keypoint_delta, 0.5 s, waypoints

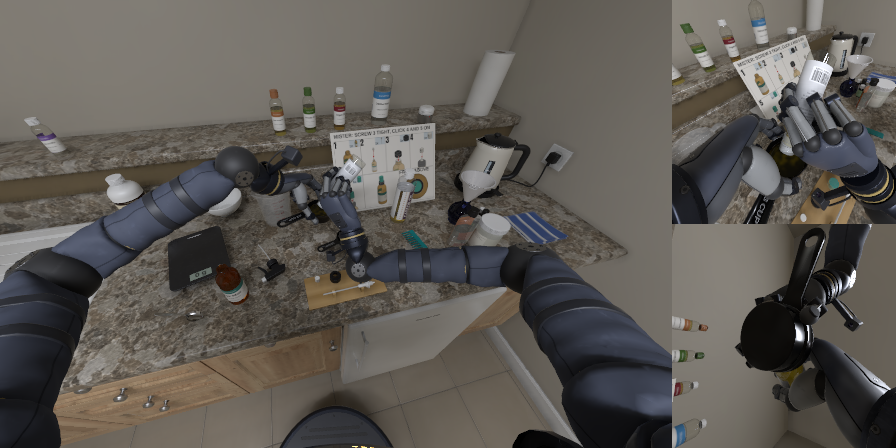R 11 305 471, 21 -35 91, -74 -66 -9, 10, tips 16 33 124, 23 57 125, 7 60 125, -10 42 58, -22 41 53. L -42 373 426, 48 87 -13, -26 -1 -97, 59, tips 15 -9 124, 24 -84 126, 6 -82 125, -10 -42 58, -22 -40 53. Base. Head -3 45. Camera 1517, 0 71 71, 100 0 0

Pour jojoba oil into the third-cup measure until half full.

R500499499493494499508507501t504534483i497482492m499482490r500501499l500501499 L500500500504500515496500484t500493500i499504500m500503500r500500499l500500500 B500500499 E501500
